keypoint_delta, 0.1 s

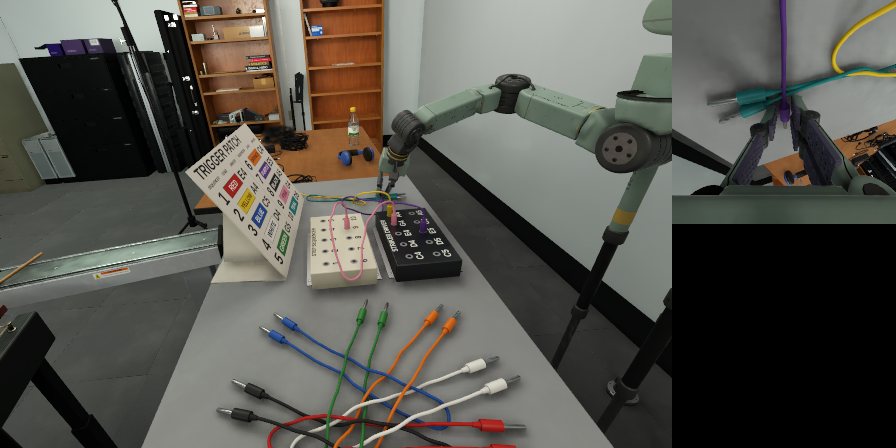R 132 421 965, -21 90 38, -96 -26 9, 17. Base. Camera 447, -3 49 87, 100 6 0

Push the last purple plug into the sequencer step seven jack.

R500500500483496502516505499 B500500500
